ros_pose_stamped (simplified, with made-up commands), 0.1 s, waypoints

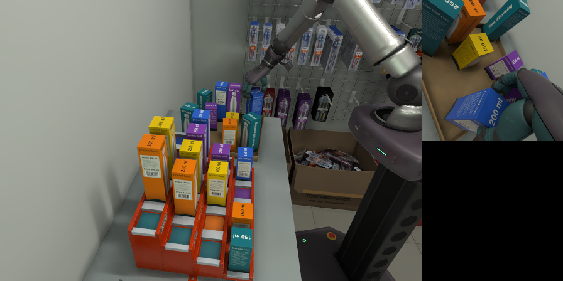R 331 -466 158, -8 -15 -99, 98 17 -10, 47, tips 15 14 124, 23 77 126, 6 77 126, -9 40 59, -21 40 54. Base. Camera 731 596 721, -16 -80 -59, -98 18 1
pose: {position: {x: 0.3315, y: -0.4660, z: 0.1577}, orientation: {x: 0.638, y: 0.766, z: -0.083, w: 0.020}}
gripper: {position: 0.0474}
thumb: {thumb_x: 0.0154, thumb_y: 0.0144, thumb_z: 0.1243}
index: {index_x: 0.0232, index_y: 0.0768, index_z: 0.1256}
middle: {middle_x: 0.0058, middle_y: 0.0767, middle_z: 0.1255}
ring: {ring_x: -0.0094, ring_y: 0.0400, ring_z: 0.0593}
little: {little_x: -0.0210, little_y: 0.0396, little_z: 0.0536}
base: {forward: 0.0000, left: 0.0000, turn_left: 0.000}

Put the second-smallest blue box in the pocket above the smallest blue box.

pose: {position: {x: 0.3315, y: -0.4660, z: 0.1657}, orientation: {x: 0.641, y: 0.763, z: -0.085, w: 0.020}}
gripper: {position: 0.0335}
thumb: {thumb_x: 0.0163, thumb_y: 0.0332, thumb_z: 0.1212}
index: {index_x: 0.0224, index_y: 0.0664, index_z: 0.1241}
middle: {middle_x: 0.0055, middle_y: 0.0664, middle_z: 0.1231}
ring: {ring_x: -0.0095, ring_y: 0.0405, ring_z: 0.0581}
little: {little_x: -0.0210, little_y: 0.0404, little_z: 0.0524}
base: {forward: -0.0003, left: -0.0002, turn_left: 0.000}
